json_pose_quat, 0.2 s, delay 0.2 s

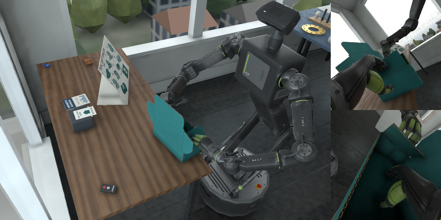R 518 -41 17, 7 1 -100, 1 100 1, 77, tips 16 -1 124, 21 91 125, 4 92 125, -12 92 121, -27 93 108. L 474 118 91, 17 -68 -72, -16 70 -70, 52, tips 15 -12 125, 21 -77 125, 4 -82 125, -13 -83 121, -27 -84 109. Base. Camera 1064 841 1134, -36 -66 -66, -89 45 3
{"right": {"position": [0.518, -0.041, 0.017], "rotation": [0.035, 0.003, 0.999, 0.007], "gripper": 0.077, "thumb": [0.016, -0.001, 0.124], "index": [0.021, 0.091, 0.125], "middle": [0.004, 0.092, 0.125], "ring": [-0.012, 0.092, 0.121], "little": [-0.027, 0.093, 0.108]}, "left": {"position": [0.474, 0.118, 0.091], "rotation": [0.047, -0.108, 0.920, -0.374], "gripper": 0.052, "thumb": [0.015, -0.012, 0.125], "index": [0.021, -0.077, 0.125], "middle": [0.004, -0.082, 0.125], "ring": [-0.013, -0.083, 0.121], "little": [-0.027, -0.084, 0.109]}, "base": [0.000, 0.000, 0.000]}

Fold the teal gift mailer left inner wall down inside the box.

{"right": {"position": [0.516, -0.043, 0.003], "rotation": [0.033, 0.002, 0.999, 0.002], "gripper": 0.073, "thumb": [0.015, 0.003, 0.124], "index": [0.021, 0.092, 0.126], "little": [-0.028, 0.094, 0.107]}, "left": {"position": [0.480, 0.088, 0.077], "rotation": [0.031, -0.112, 0.961, -0.249], "gripper": 0.056, "thumb": [0.015, -0.011, 0.124], "index": [0.021, -0.084, 0.125]}}
